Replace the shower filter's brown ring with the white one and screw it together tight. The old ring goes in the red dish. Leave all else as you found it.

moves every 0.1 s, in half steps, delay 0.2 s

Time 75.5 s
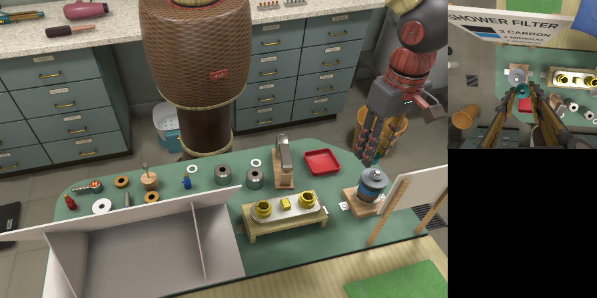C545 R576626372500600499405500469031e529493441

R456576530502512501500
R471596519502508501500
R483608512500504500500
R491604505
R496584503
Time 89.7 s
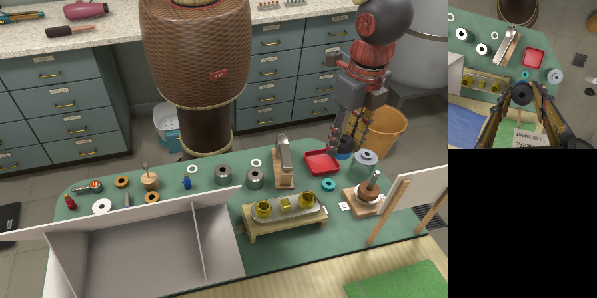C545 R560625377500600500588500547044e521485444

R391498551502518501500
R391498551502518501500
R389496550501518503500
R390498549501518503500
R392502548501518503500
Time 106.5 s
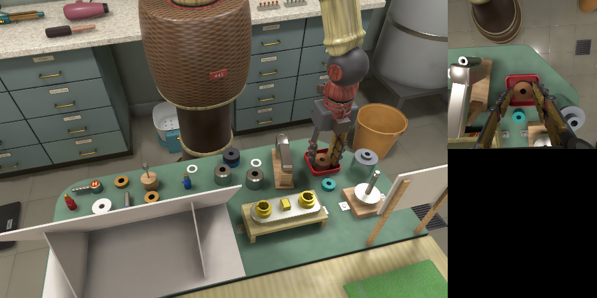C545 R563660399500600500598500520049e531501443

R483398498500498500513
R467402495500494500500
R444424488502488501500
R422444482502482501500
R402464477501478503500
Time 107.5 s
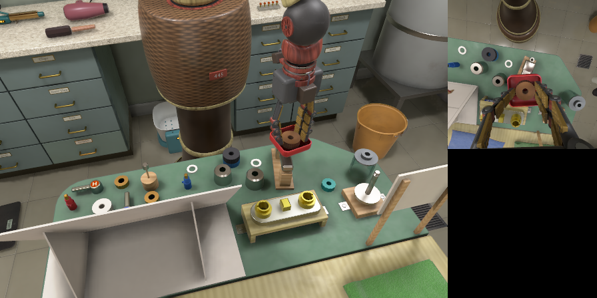C545 R534633392500600500591500542060e510478449

R383498476499472502500
R383498474499474502500
R381496475499474502500
R381496475499474502500
R382496473499472502500
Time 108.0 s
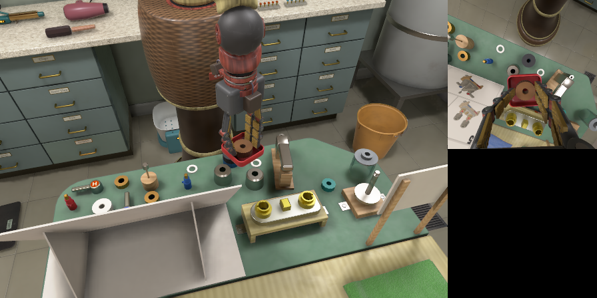C545 R505633386501600500578499562060e494477445

R383498474499472502500
R383498474499474502500
R383498476500474504500
R383496474498474504500
R383498474499472502500
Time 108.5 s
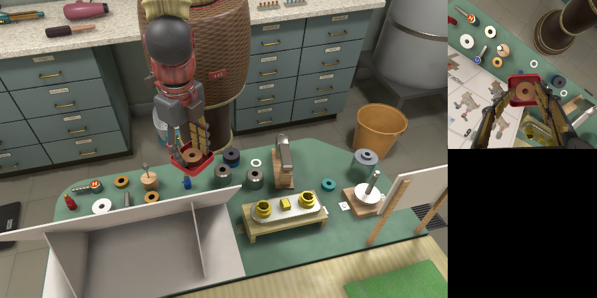C545 R475633379501600500562499579060e477478441

R383496474499472502500
R385496475499474502500
R385498475498474504500
R387504476499474502500
R395516478499474502500
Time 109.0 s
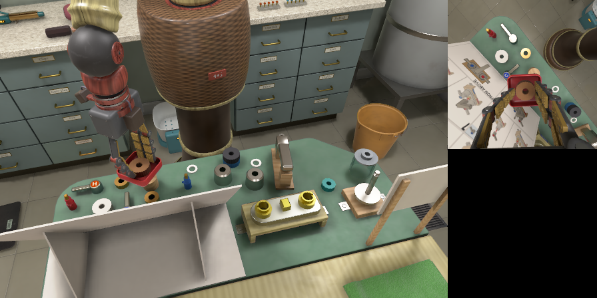C545 R446633373501600500541499591060e461482439

R408532479499478502500
R430554488501484503500
R453570491498490504500
R475574497498494504500
R491560500
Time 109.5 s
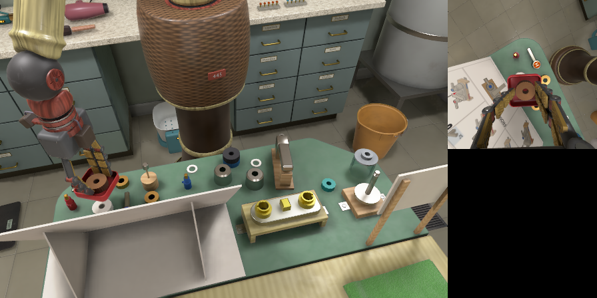C545 R423642367501600501524499597060e447492434

R500536500
R504514502
hold
hold
hold
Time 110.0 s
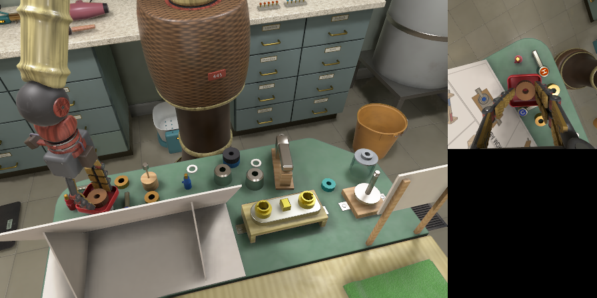C545 R420653367500600500522500598060e444502429

hold
R503498504
R505496504
R505496504
hold
hold
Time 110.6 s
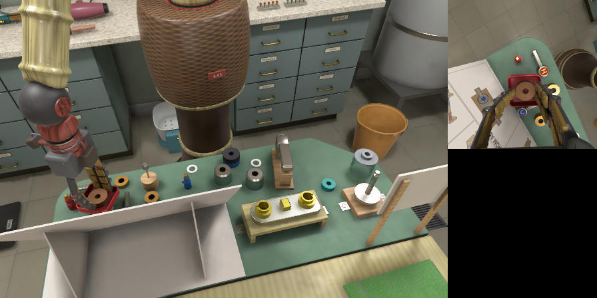C545 R421653367500600500522500598060e444502429

hold
R501480503
R501458503
R504430502
R510416507
R525416508500504500500
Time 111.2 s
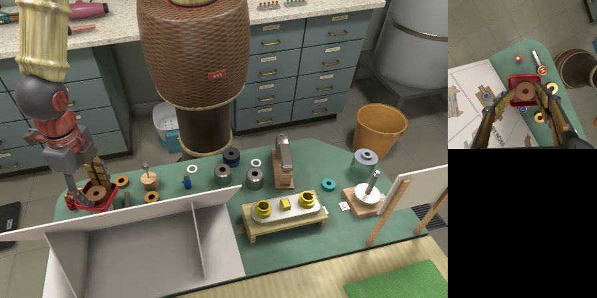C545 R421650367500600500522500598060e445499430

R541428511501510498500
R568448515501516498500
R590464521500520500500
R605482527500524500500
R611490528501526498500
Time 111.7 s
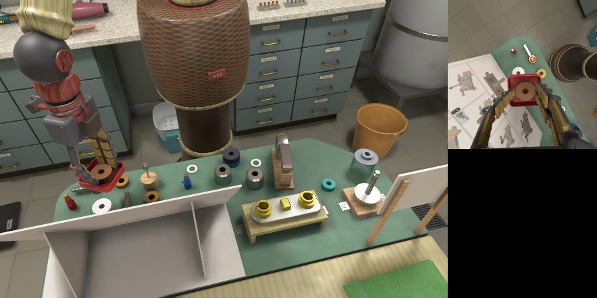C545 R431632369500600500530500596060e451486437

R613496528501526498500
R613496528501526498500
R613498528501526498500
R615498529501526498500
R616496527501526498500
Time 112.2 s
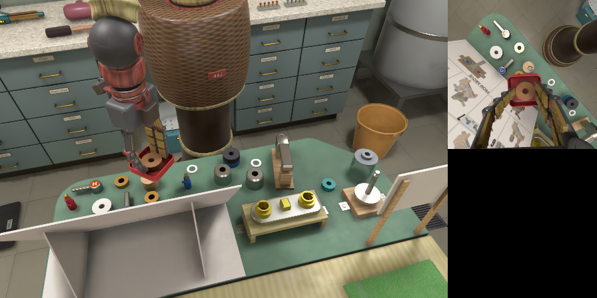C545 R459631375499600500550500586060e466479441

R614496527501526498500
R613496528501526498500
R613496528498526499500
R615498529499526497500
R615498529501526498500
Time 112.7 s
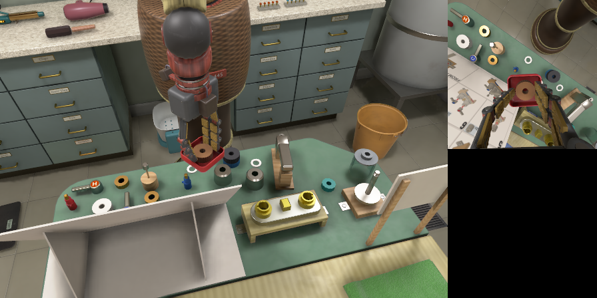C545 R487631382499600500569500573060e481476443

R614496527501526498500
R613496524499526497500
R612496526499526497500
R612496526499526497500
R612496526501526498500
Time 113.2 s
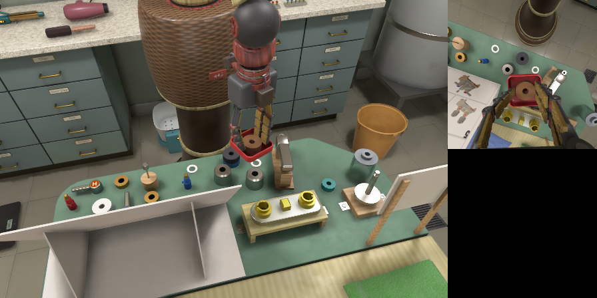C545 R516631388499600500583501555060e497476447

R612496526501526498500
R612498526501526498500
R610498525499526497500
R602506523500524496500
R588514521500520496500
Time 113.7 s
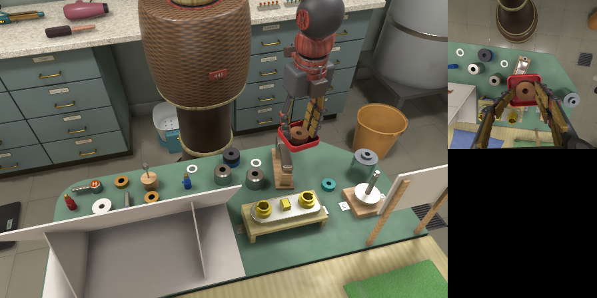C545 R545631395498600500594501535060e512478451

R565534516501514498500
R544554510501510498500
R523582507501506498500
R508596502
R500592500
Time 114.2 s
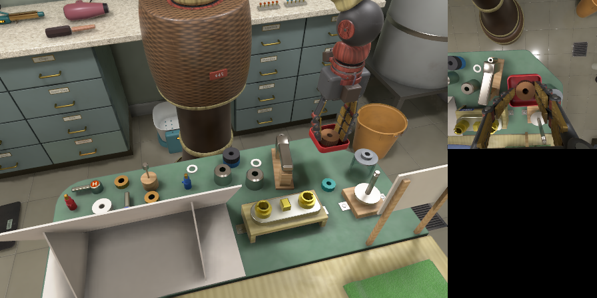C545 R563640399499600500598501521060e525485451

R497574501499500497500
R496550503
R496530503
R497512501
hold
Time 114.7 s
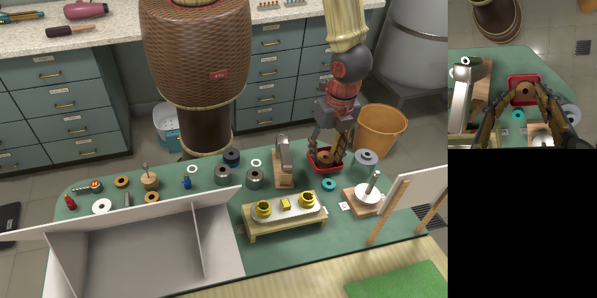C545 R564659399500600500598500520060e531499444

hold
R496496500500500500490
R497496501500500500490
R497496501500500500490
hold
hold
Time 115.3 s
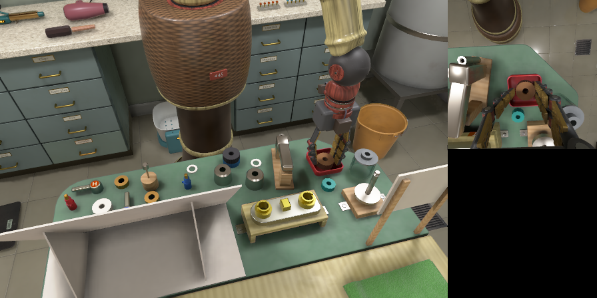C545 R564660399500600500598500520060e531501443

R497498501500500500490
Re509500486
hold
hold
hold
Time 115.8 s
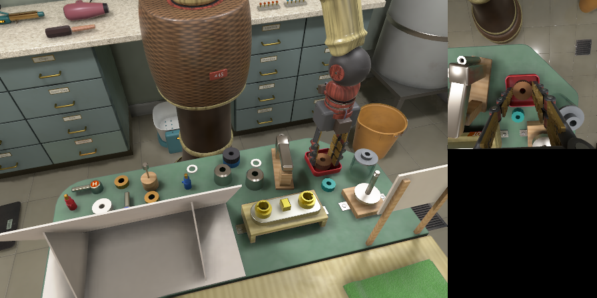C545 R564660399500600500598500520047e531501443

R497488501
R497482501
R497476501
R496478503
hold
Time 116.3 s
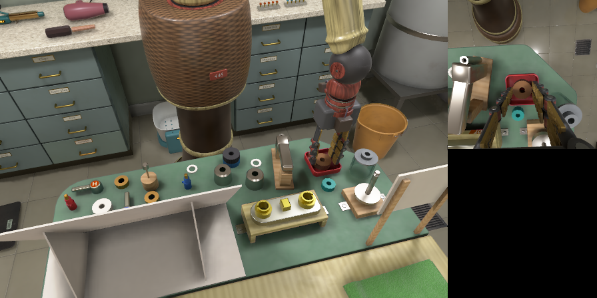C545 R564659399500600500598500520047e531499443

hold
hold
hold
hold
hold
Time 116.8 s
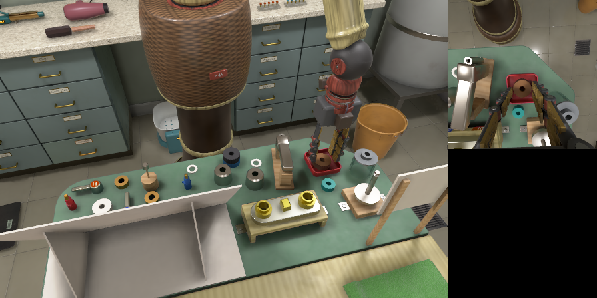C545 R564657399500600500598500520047e531498444

hold
R495494502
hold
R496496500
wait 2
R497496501
R497488501
R497472501
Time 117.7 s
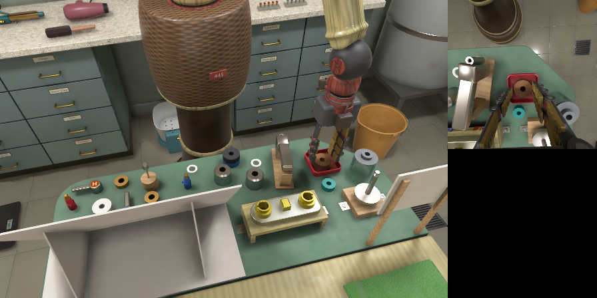C545 R563657399500600500598500520047e530498444

R496448500
R489422499500498500500
R474412498500496500515
R457416492500490500500
R435436488502486501500
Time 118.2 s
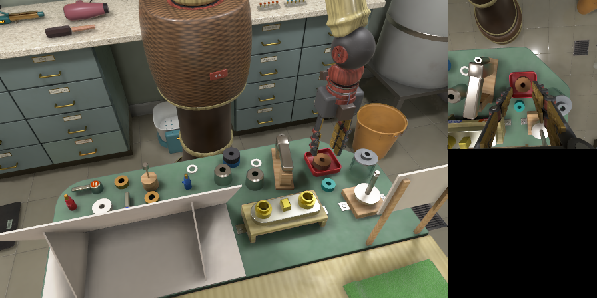C545 R563648399500600500598500520047e528491447

R413454482502480501500
R395474478500478500500
R387488476500474500500
R384494477499474502500
R385496475499474502500
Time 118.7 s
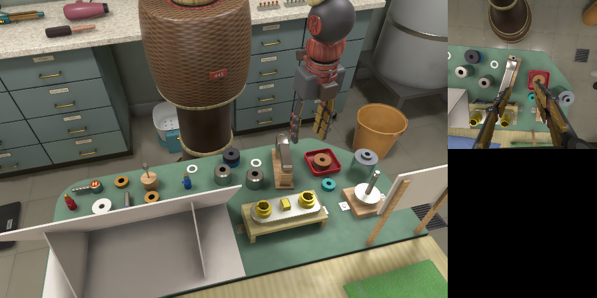C545 R546633395501600500594499533060e515479449

R384496477499474502500
R383498476501474503500
R383498474499474502500
R383498474499474502500
R384496477499474502500
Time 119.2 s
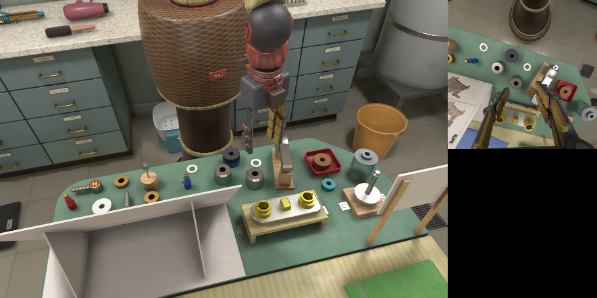C545 R518633389501600500584499554062e499477446

R384496477499474502500
R385498475499474502500
R385498475498474504500
R385498475498474504500
R385496475499474502500
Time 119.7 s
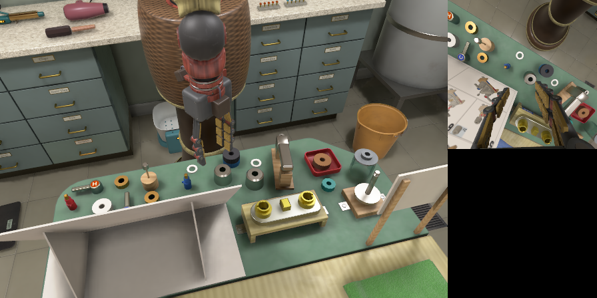C545 R489633382501600500570499572062e483477442

R387496476501474503500
R385496475499474502500
R386498478499472502500
R387498476499472502500
R389498477498474504500
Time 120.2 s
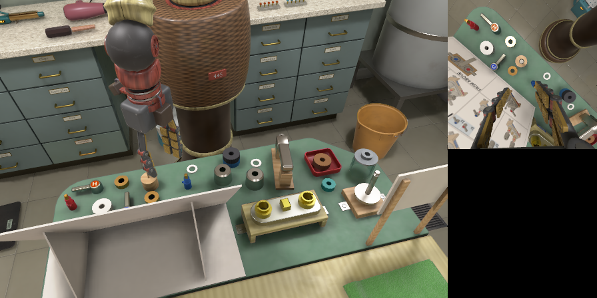C545 R460633376501600500552499586062e467480439

R389504477498476504500
R397514479499476502500
R411530481499478502500
R431550486499484502500
R453570492499490502500
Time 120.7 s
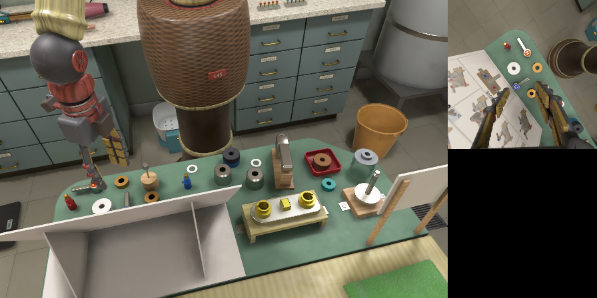C545 R432635370501600500531500595062e452486436

R473574496499494502500
R491562500
R502538501
R504514502
R503500504499500502500
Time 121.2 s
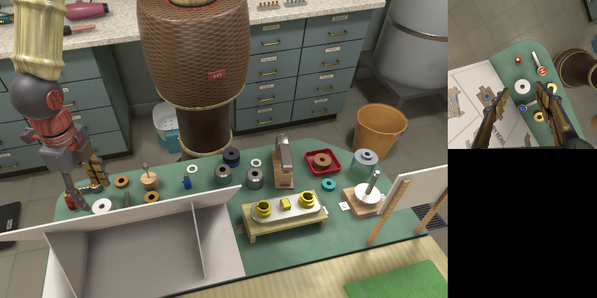C545 R420651367501600501522499598062e444500430

hold
hold
hold
hold
R504496502
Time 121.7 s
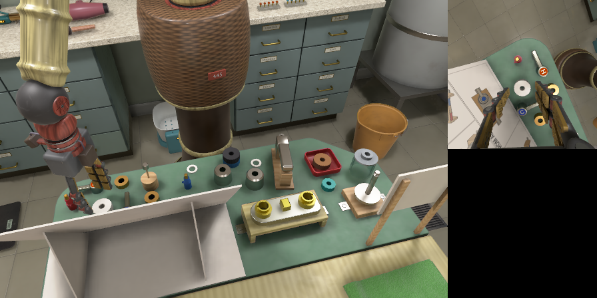C545 R420653367500600500522500598062e444501429

R505496503
hold
hold
hold
R502504501500510500495
R504514500500520500500
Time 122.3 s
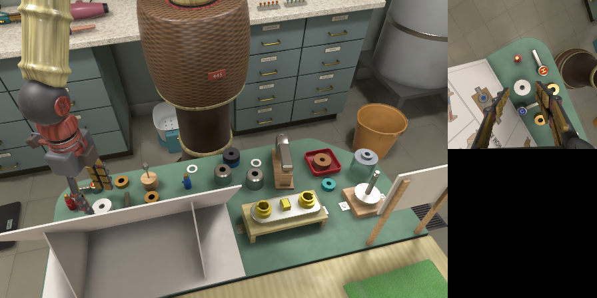C545 R421653367500600500522500598062e444501429

R506528501500524500500
R504534500499520502500
R503532504500514500500
R501522503498506499500
Re496514485
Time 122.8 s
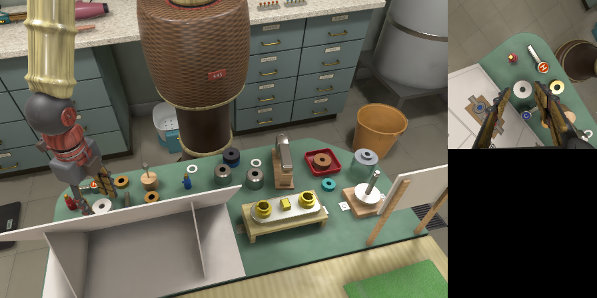C545 R422659366500600501536499593057e444506427

R501500503
hold
R503498504500500500484
hold
hold
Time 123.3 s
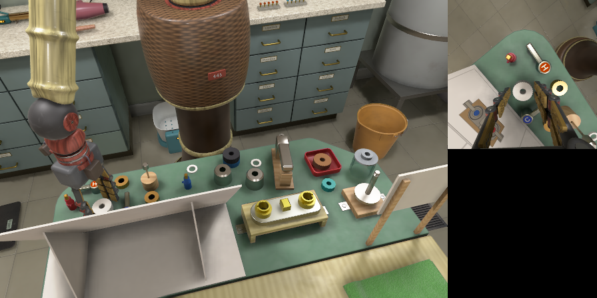C545 R422662367500600500538500593057e444508426

hold
hold
hold
hold
hold
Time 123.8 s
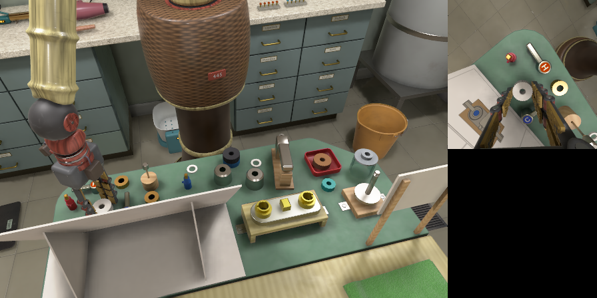C545 R422662366500600500538500593045e444508425

R501478503499500502496
R501456503
R501422503
R502400505
R508382502
R519382502
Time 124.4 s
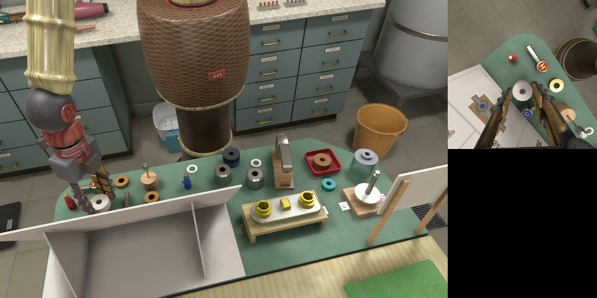C545 R422655367500600500538500593044e445502428

R538398501501504498500
R555418500501506498500
R580446501503508499500
R598464501502510501500
R612484503500510500500
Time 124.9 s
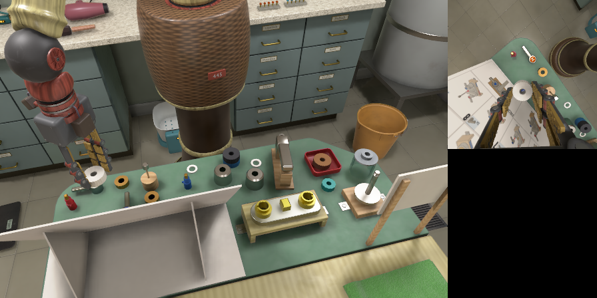C545 R428630367500600499540501592044e451484437

R616492503498512499500
R620496505501512498500
R621496503501512498500
R619496502499512497500
R619496502499512497500
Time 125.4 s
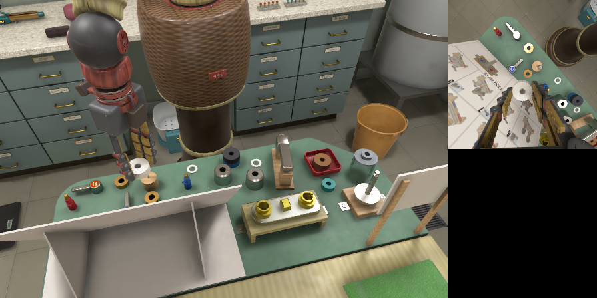C545 R455625367499600500548501588044e466479438

R619496502499512497500
R621496503501512498500
R621496503499512497500
R621496503499512497500
R619496502498512499500
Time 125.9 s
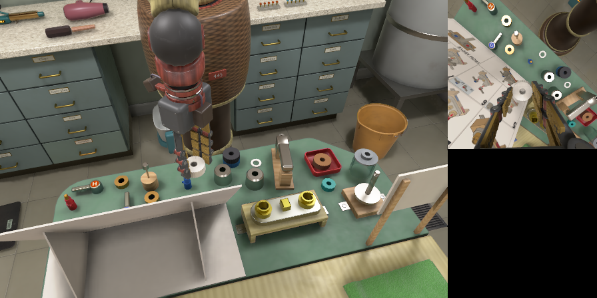C545 R485625367499600500557500582044e482479438

R619496502500512500500
R619496502501510498500
R619496502499510497500
R619496502499512497500
R619496502499512497500
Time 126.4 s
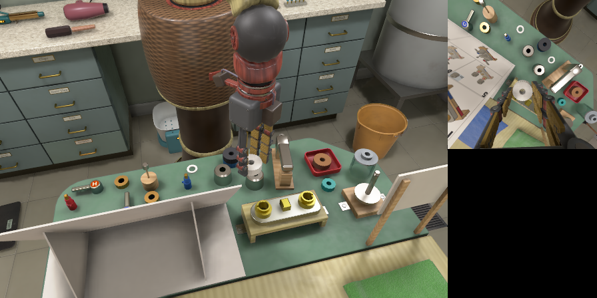C545 R516625367499600500565501576044e498481439

R616498503501512498500
R617496501499512497500
R617496501499512497500
R617498501499512497500
R615496501501512498500
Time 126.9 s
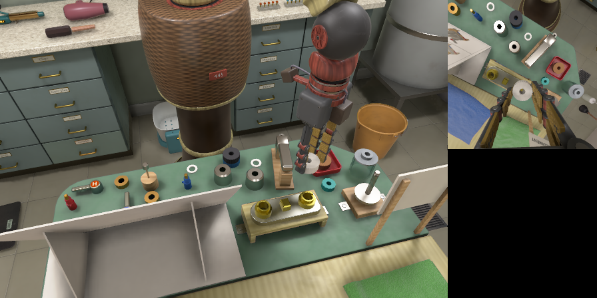C545 R546625367499600500573501568044e513485439

R613498502501512498500
R602502501499510497500
R585510504499508497500
R554518504499506497500
R524522501
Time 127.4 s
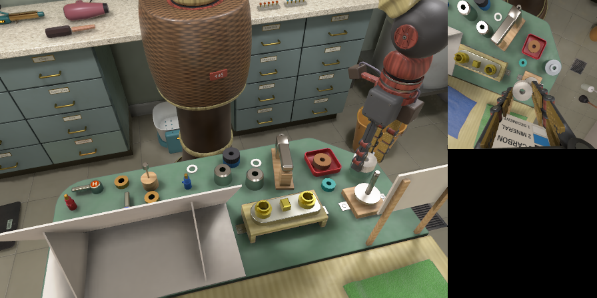C545 R573625367499600501579500561044e528494439

R504516500
hold
hold
hold
hold
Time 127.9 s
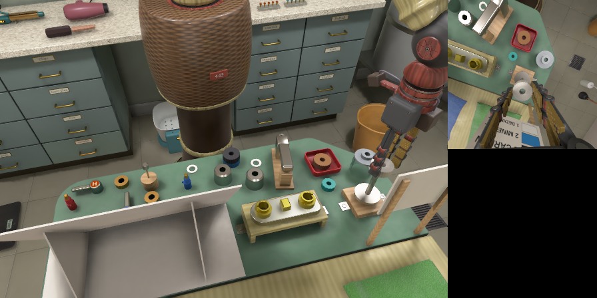C545 R583630367500600500581500558044e533499438

hold
hold
R493496501
hold
hold
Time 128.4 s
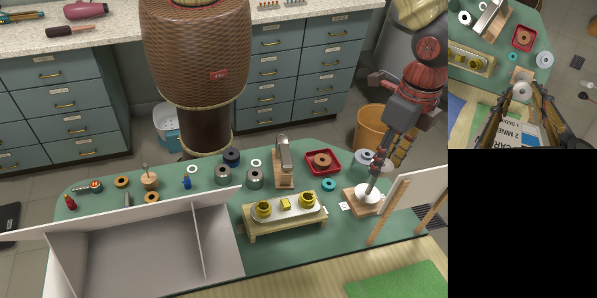C545 R583630367500600500581500558044e533499438

R496496503
hold
hold
R497504501
R497512501
R497520501
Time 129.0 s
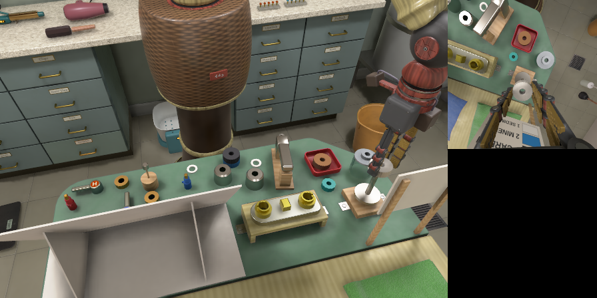C545 R583630367500600500581500558044e532499438

R499522502
R499530502
R497540501
R497548501
R497550501
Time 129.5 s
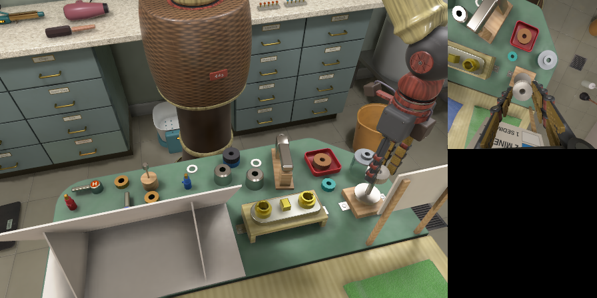C545 R583637367500600500581500558044e534503436

R497548501
R497542501
R497532501
R497524501
hold
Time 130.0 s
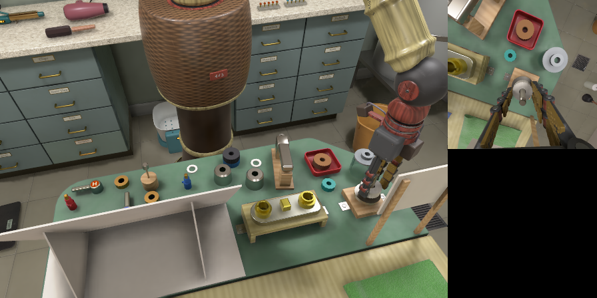C545 R583650367500600500581500558044e536512434

R497502501
hold
hold
R497500501500500500511
hold
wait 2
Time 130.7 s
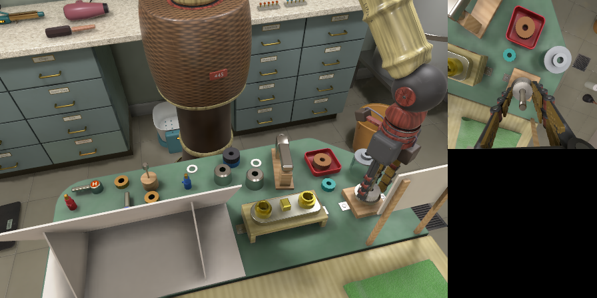C545 R583652367500600500581500558044e536514433

hold
hold
hold
hold
R496486503500500500507
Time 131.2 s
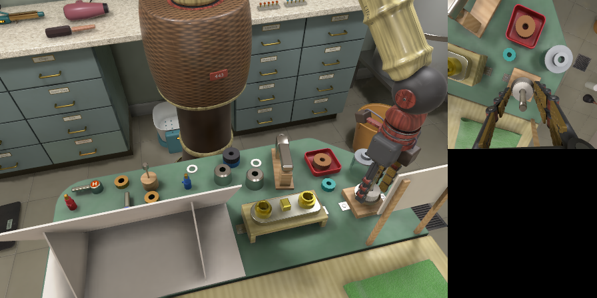C545 R583653366500600500581500558056e536515433

R496472503
R497444501
R496416503
R495404502
R491414505500502500500
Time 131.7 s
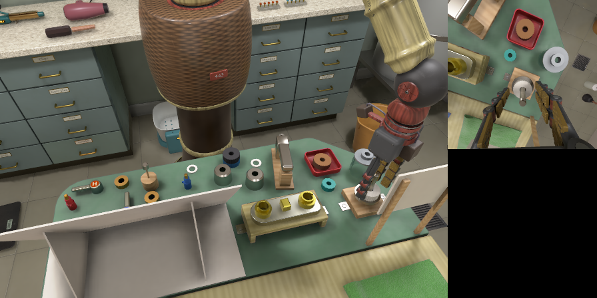C545 R583648367500600500581500558062e535511434

R480438510500504500500
R460458518502506501500
R434476530502510501500
R411486541500516500500
R395492547500518500500
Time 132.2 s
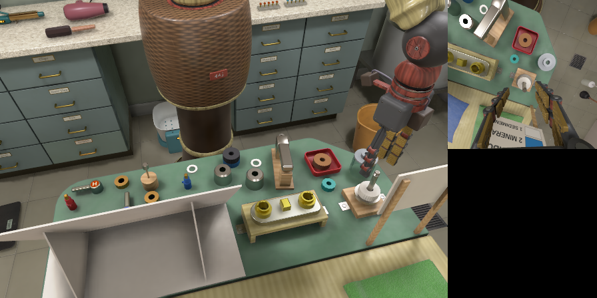C545 R579630368500600500583500556062e531497439

R391496551500518500500
R391498551502518501500
R393498550502518501500
R392498548502518501500
R391498549501518503500
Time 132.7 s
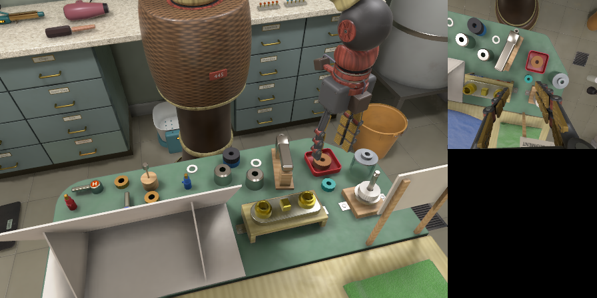C545 R555629380501600499590500544062e518484444

R391496551501518503500
R391496549502518501500
R391500549500520500500
R391504549500520500500
R399516547501516503500
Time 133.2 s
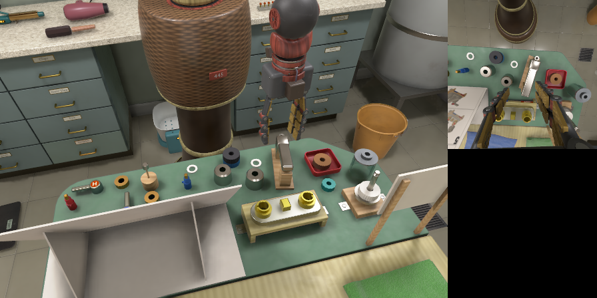C545 R528629392501600500596500529062e504474450

R414532540501514503500
R434554530501512503500
R455572520
R473574514502504501500
R488560507
